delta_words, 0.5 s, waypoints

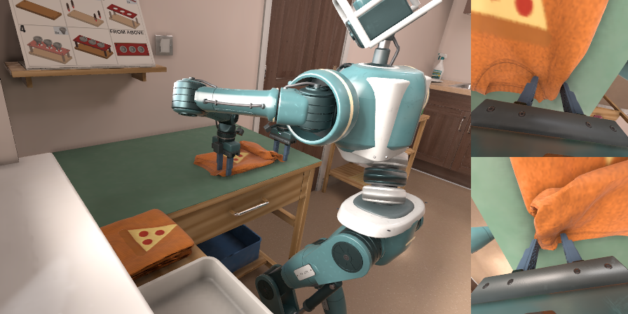R 227 499 1211, 0 100 0, -65 0 76, 44. L -9 499 1041, -1 100 -1, 64 0 -77, 44. Base. Camera 516, 3 39 92, 100 -7 0

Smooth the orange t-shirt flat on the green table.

R down 5 tipaway 0 close 10 L left 1 down 4 ccw 1 tipleft 1 close 10 B500500500
